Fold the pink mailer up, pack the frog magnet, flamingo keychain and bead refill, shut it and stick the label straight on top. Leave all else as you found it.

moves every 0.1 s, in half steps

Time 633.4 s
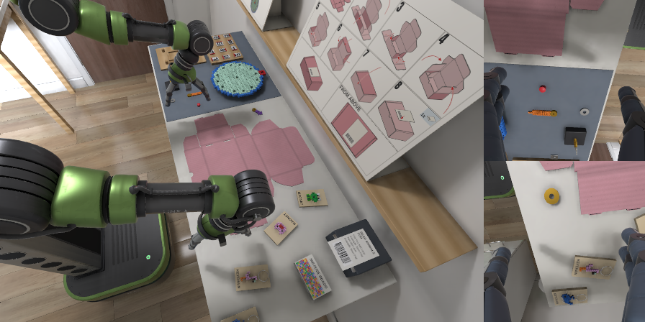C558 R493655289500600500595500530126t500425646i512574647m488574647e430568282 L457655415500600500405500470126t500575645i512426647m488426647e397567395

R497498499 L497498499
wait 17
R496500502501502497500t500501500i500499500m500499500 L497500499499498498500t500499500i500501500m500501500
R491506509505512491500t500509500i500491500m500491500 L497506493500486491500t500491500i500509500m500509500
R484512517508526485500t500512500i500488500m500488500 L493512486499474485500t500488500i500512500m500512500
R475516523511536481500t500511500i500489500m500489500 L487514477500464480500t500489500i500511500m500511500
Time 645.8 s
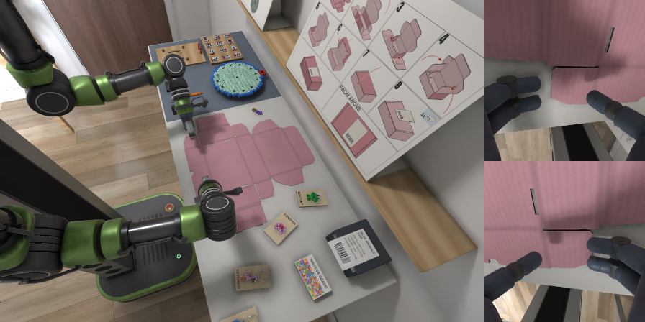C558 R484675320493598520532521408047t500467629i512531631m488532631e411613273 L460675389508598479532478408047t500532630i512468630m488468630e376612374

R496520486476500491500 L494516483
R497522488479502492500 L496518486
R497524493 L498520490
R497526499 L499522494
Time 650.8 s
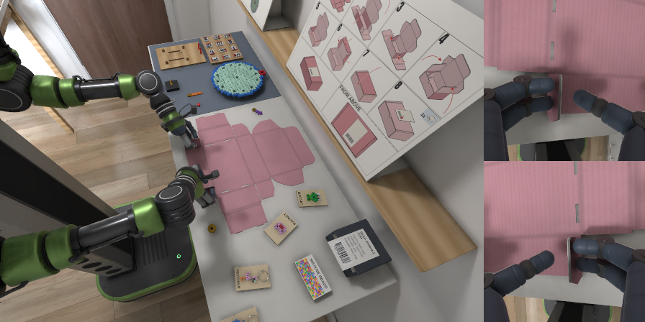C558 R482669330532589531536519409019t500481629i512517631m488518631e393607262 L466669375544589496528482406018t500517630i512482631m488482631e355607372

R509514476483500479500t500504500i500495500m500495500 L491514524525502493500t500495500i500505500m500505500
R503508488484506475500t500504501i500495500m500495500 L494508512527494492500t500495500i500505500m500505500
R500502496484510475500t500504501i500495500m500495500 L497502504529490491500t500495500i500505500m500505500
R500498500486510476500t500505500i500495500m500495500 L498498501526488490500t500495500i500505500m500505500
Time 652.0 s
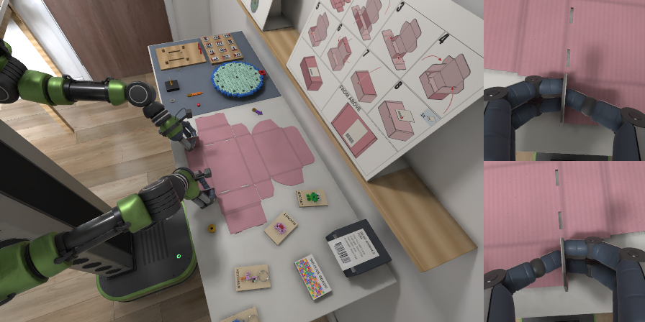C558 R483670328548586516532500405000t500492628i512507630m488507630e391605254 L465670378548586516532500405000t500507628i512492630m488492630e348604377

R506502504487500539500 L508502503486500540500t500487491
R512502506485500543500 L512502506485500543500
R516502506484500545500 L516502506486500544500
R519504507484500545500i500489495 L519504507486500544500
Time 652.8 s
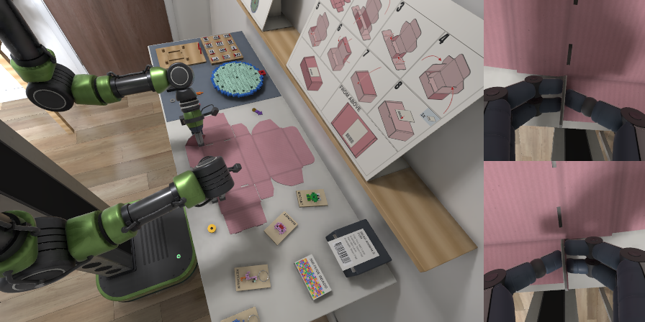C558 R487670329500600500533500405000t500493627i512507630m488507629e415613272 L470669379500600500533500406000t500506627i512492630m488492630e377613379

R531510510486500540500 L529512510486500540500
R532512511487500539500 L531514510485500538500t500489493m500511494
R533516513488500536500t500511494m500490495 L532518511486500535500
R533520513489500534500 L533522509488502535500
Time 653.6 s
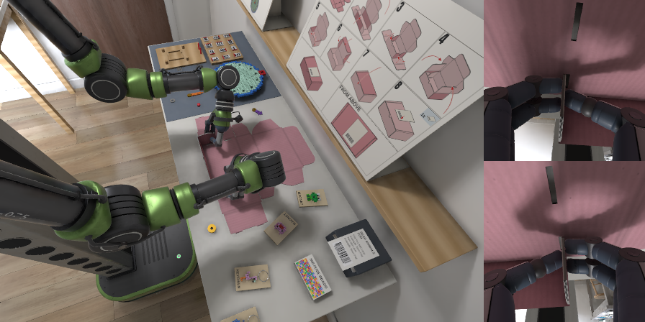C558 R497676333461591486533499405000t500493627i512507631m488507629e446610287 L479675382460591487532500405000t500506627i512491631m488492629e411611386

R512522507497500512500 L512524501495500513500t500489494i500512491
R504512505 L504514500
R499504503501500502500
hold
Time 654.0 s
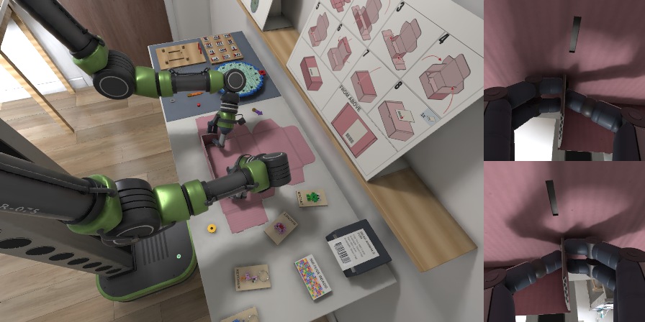C558 R498677333457589485533500406000t500493627i512507631m488508629e451608289 L481677383456589486532501405000t500506627i512491631m488491629e417609388

Rt500510494i500487491
Rt500508495i500490493m500492496 Lt500492496i500510494m500509496
R498504501t500503499i500496498m500497499 L499506498t500497499i500504498m500503499
Rt500499500i500501500m500501500 Lt500501500i500499500m500499500
Rt500498500i500502500m500502500 Lt500502500i500498500m500498500
Rt500497500i500503500m500503500 Lt500503500i500497500m500497500
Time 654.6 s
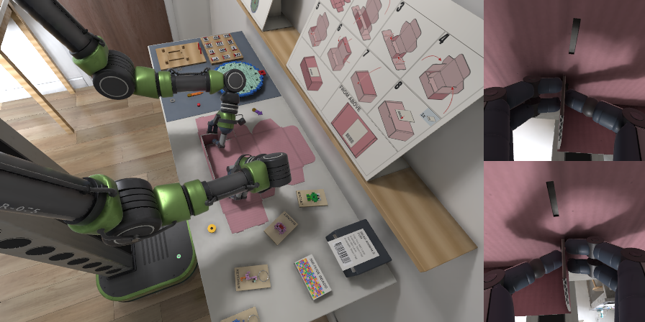C558 R498678334457589485533500406001t500491628i512509631m488509629e452608290 L481677383457589486532501405001t500508628i512489632m488490629e417609388

Rt500496500i500504500m500504500 Lt500504500i500496500m500496500
Rt500487501i500515500m500513501 Lt500514501i500488499m500487501
Rt500480501i500525499m500520501 L497500499t500521501i500483499m500480501
Rt500481501i500526498m500518501 Lt500520502i500478499m500483501
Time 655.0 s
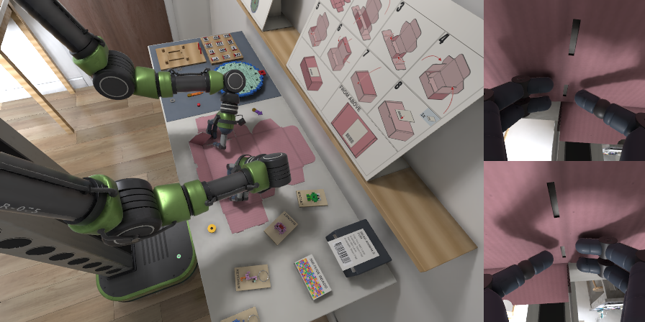C558 R498678334457589485533500406031t500476629i512525630m488523630e451608289 L481678383457589486532500405030t500524629i512477631m488475631e417609388

Ri500522497 Li500487499
Ri500512498 Lt500506500i500493500
Ri500499501 Lt500502500
Ri500493502 Li500500501
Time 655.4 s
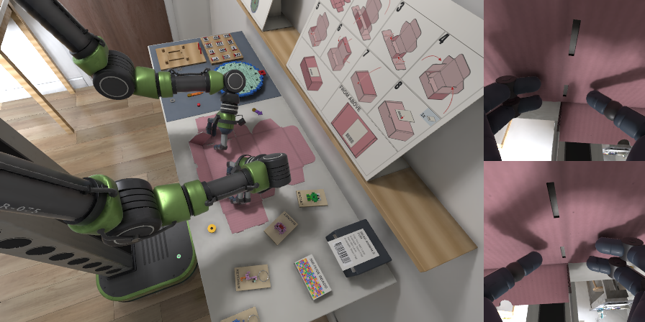C558 R498678334457589485533500405050t500468629i512538629m488531631e451608289 L481678383457589486532500405047t500532629i512468630m488469631e417609388

Ri500492502 Li500501501
R500498500 L500498500
Ri500496501
R503498501 L503498501
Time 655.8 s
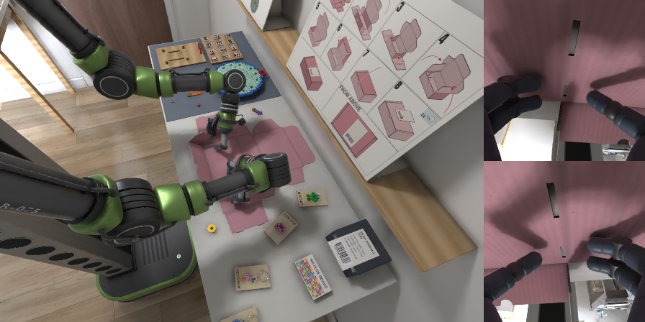C558 R498678334457589485533500405047t500468629i512532630m488531631e452608289 L481678383457589486532500405047t500532630i512468631m488469631e417609388

R510490502502500499500 L510490506499500498500
R522482501505502496500 L518482514497498495500
R533472485515504489500 L517472532496496482500
R538468462525506482500i500501500 L508468549493494470500
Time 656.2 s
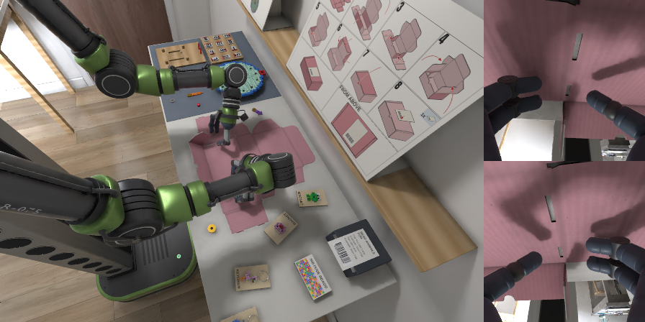C558 R503675333460591490531503405046t500468629i512530631m488531631e452608289 L484675386462591483534497406047t500532630i512469631m488469631e418608389

R534468440531506477500 L492468568491492462500
R531470426533508476500 L479472576492490460500
R529476420532508474500 L471476580491492458500
R527480417535508475500 L468482582489492459500
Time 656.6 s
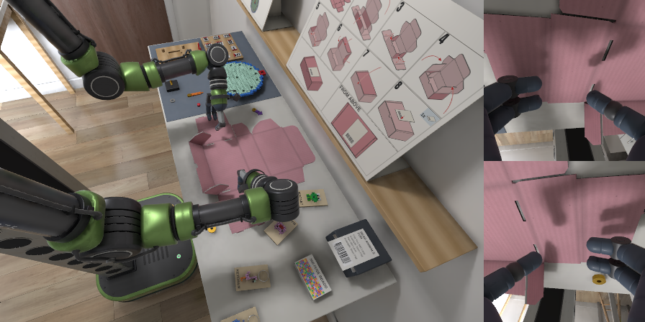C558 R509670321474596510528518406047t500468629i512531631m488531631e445611281 L481670399487596476536483408047t500532630i512469631m488469631e407611390

R523490418535506475500 L467490580487496459500
R521498422534504477500 L468498573488496461500
R514516440526502481500 L475514554490500469500
R508526461518500487500 L481524535492502479500
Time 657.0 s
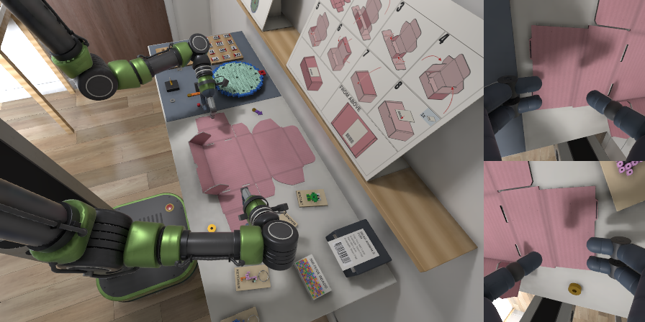C558 R512670309487595530530532410047t500468629i512531631m488531631e439612277 L477670411508595469532468411047t500532630i512469631m488469631e400612390

R502524481510500493500 L491522518495502489500
hold
L498504501
hold
hold
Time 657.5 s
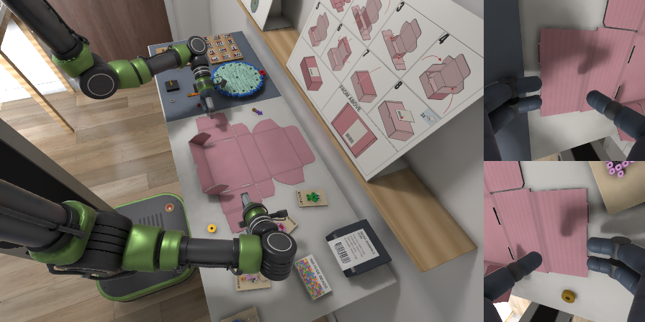C558 R513673308489594532530534411047t500468629i512531631m488531631e439612276 L477673412511594468531466411047t500532630i512469631m488469631e400612391

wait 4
R497498499
hold
hold
hold
R498512501500498500500 L496510500
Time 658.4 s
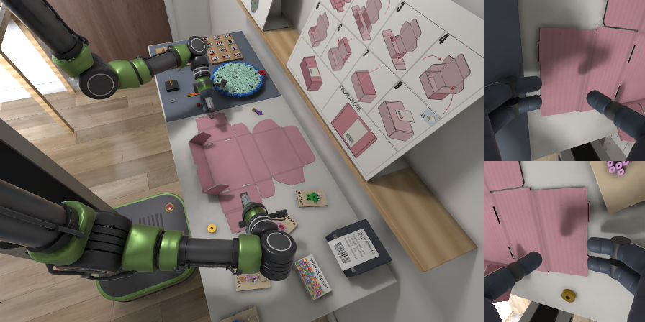C558 R513673307489594532530534411047t500468629i512531631m488531631e439612276 L476673412511594468531466411047t500532630i512469631m488469631e400612391

R498524501 L496522500
R497530504 L496528500
R498526505 L498526496
R495516509 L501518493
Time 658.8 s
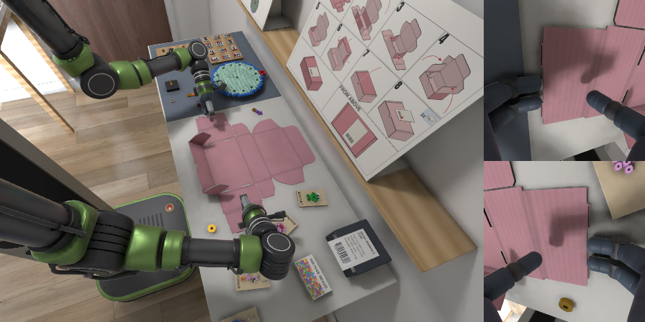C558 R512677308488594532531534411047t500468629i512531631m488531631e440612276 L476677412511594468531466411047t500532630i512469631m488469631e400612391

R494508512 L503508488
R494502510 L501504488
R495500509 L501502488
R496494506503500501500 L500496491496500500500i500501500
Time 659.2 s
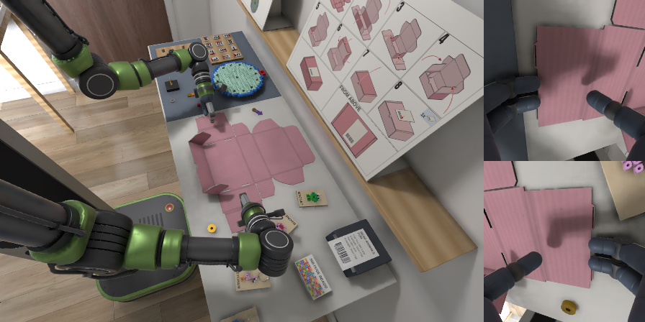C558 R512678309489594532531534411049t500468629i512533631m488533630e440612276 L477677411511594469531467411049t500532630i512467631m488467631e400612391

R495488504505500502500 L498488492493500499500
R495478504511500504500i500497500m500497500 L498478492489500496500m500503500
R494468507513500505500 L500468491488500494500i500504499
R494460510513500505500i500495499m500495499 L502460486486500493500i500505499m500505499
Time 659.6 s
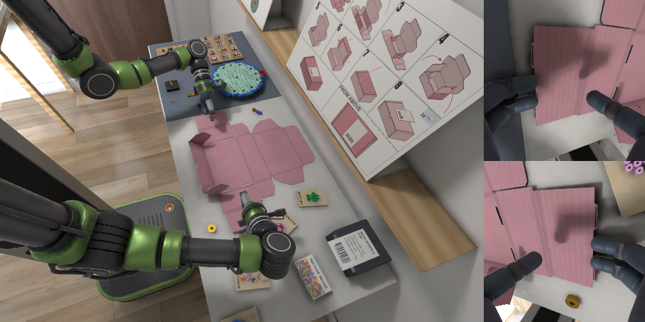C558 R512674310487592537530539413051t500468629i512536632m488536631e440612276 L477674410513592464530462413051t500532630i512464631m488464631e400612391

R490454516516498506500i500494499m500493499 L502456481484500494500i500507499m500507499
R489454523519498507500i500492499 L506454475481500493500i500508498m500508499
R486456531519500508500i500491498m500491498 L509456467480500494500i500509498m500509499
R483462539521500508500 L512462459479500492500i500509498m500509499
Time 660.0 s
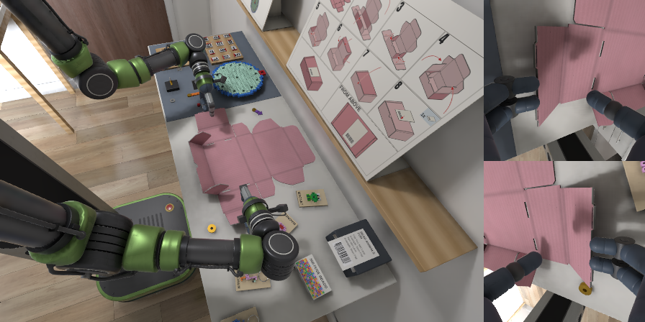C558 R511665313484588545529547417048t500468629i512532630m488532630e440612276 L478665407516588455529453417047t500532630i512468630m488468630e399612391

R486466540519500507500i500492499m500492499 L513466461481500493500i500508499
R501470522508500503500 L515470484492500497500
R525470501493500499500i500498501m500498501 L522470514506500504500i500502501
R552480511481500492500i500503501m500503501 L549478523519500507500i500497501m500497501
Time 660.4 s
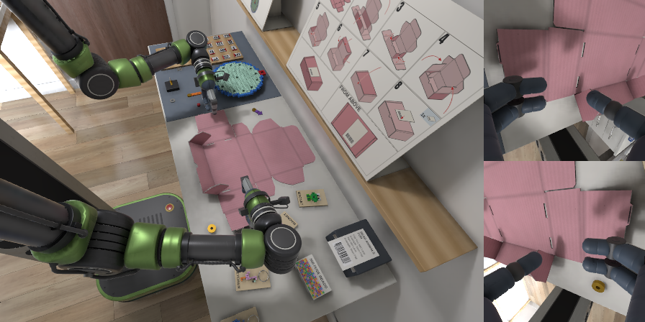C558 R512660317483587547528550418042t500468629i512527629m488527629e440612276 L482660405516587453529451418042t500532630i512474629m488473630e400612391

R568498536473500489500i500504501m500504501 L577496512527500510500i500495501m500496501
R574522567468500489500i500504501m500504501 L599522493532500511500m500496501
R570542578468500489500 L602544483534500511500i500497501
R553558570471500490500 L585560480531500510500
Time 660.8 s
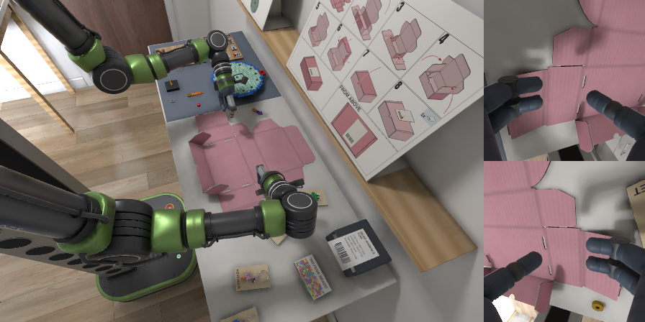C558 R525665327489595530531532410046t500468629i512530631m488530630e450610280 L498665405510595470532468411046t500532630i512469630m488470631e410610394

R535562554477500489500i500501500m500501500 L561564480525500506500m500499500
R515546531486500493500 L532546487515500504500
R504522514
hold
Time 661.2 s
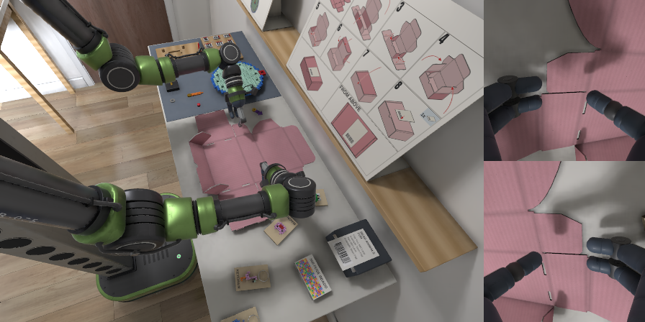C558 R529672332492597521532523408047t500468629i512531631m488531630e456608284 L504672403507597479532477408047t500532630i512469631m488469631e417608395

hold
hold
R497516504 L500516496
R497532508 L503532492
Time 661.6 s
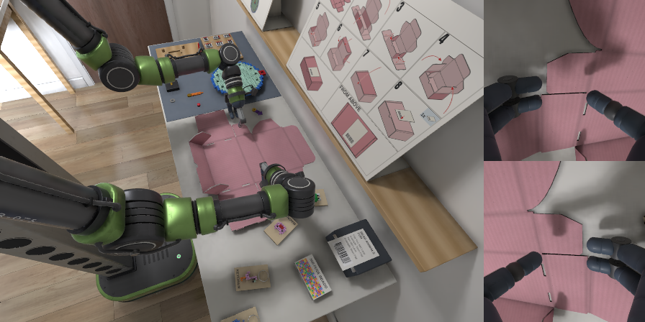C558 R528674333492597521532523408047t500468629i512531631m488531630e456608284 L504674403507597478532477408047t500532630i512469631m488469631e417608395

R495538509 L502538490
R497532508 L502532490
R495518509 L501520488
R494508512 L503508488
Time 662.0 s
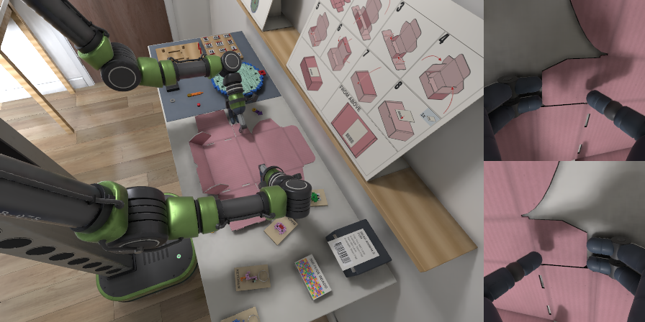C558 R528679334492597521532523408047t500468629i512531630m488531630e457607285 L505679401507597479532477408047t500532630i512469630m488469630e418607395

R494502510 L501502488
R494500507 L500500491
R496494506 L498494492497500499500
R495488504504500500500 L499488494495500498500
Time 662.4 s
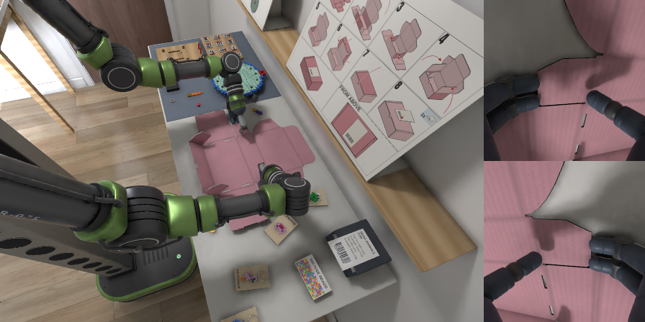C558 R528678335492597521532522408049t500468629i512534631m488534631e457607285 L505678400508597479532477408049t500532630i512466631m488466631e418607394

R496478506507500501500 L499478494492500497500
R494468507511500504500i500497500m500497500 L500468491492500497500i500504499m500504499
R493460512512500506500i500496500m500496500 L500460487489500496500
R490454516513500505500i500494499m500494499 L502456481487500495500i500505499m500506499
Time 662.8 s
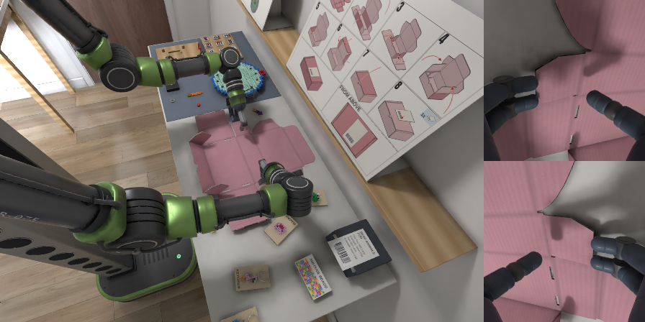C558 R528673336491596526531528409051t500468629i512536632m488536632e456607285 L505673400509596474532472409051t500532630i512465631m488465631e417608394

R489454523513500505500 L505454473484502494500i500507499
R486454531516500506500i500492498m500492498 L509454467484502494500m500508499
R483460539517500508500i500492499m500492499 L512460459484500494500i500508498m500508498
R481470544519498507500i500492499m500492499 L514470454482500495500i500508499m500508499
